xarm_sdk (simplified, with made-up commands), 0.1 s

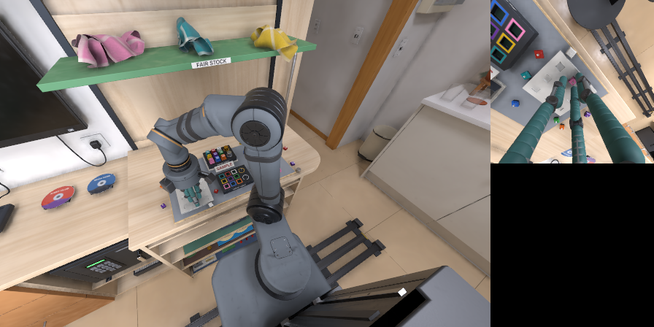R 376 178 35, 0 1 -100, -100 -6 0, 23. Base. Head -24 48. Camera 12 136 581, 61 -28 -74, -41 -91 0
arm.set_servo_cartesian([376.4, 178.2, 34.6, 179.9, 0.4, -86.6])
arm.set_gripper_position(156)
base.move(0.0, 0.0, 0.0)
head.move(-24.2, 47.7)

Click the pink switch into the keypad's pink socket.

arm.set_servo_cartesian([376.5, 178.3, 34.7, 179.9, 0.4, -86.6])
arm.set_gripper_position(69)
base.move(0.0, 0.1, 0.0)
